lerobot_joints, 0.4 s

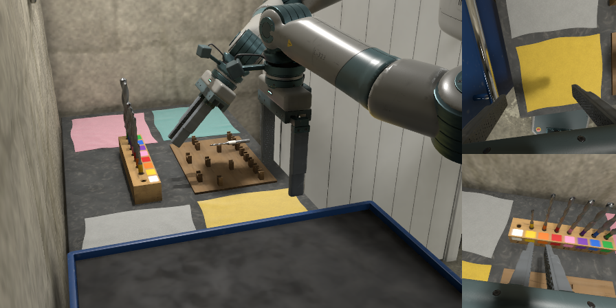R joints 63 21 -87 94 26 -66 69, 734 -10 911, 64 17 -75, 25 -97 0, 21. L joints 54 47 -60 115 69 -101 74, 531 263 954, 0 0 -100, 25 -97 0, 128. Torso joints 817. Camera 656 1120 1378, -4 -91 -41, -100 4 -1
{"right_j1.pos": 63.3, "right_j2.pos": 21.3, "right_j3.pos": -86.8, "right_j4.pos": 93.9, "right_j5.pos": 26.0, "right_j6.pos": -65.9, "right_j7.pos": 69.0, "right_grip.pos": 16, "left_j1.pos": 53.7, "left_j2.pos": 47.1, "left_j3.pos": -60.0, "left_j4.pos": 115.3, "left_j5.pos": 68.8, "left_j6.pos": -101.1, "left_j7.pos": 74.0, "left_grip.pos": 100, "t1.pos": 816.6}

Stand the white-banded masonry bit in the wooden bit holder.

{"right_j1.pos": 70.3, "right_j2.pos": 22.9, "right_j3.pos": -85.5, "right_j4.pos": 91.8, "right_j5.pos": 53.8, "right_j6.pos": -74.6, "right_j7.pos": 57.2, "right_grip.pos": 18, "left_j1.pos": 53.8, "left_j2.pos": 47.1, "left_j3.pos": -60.0, "left_j4.pos": 115.3, "left_j5.pos": 68.8, "left_j6.pos": -101.2, "left_j7.pos": 74.0, "left_grip.pos": 100, "t1.pos": 816.1}
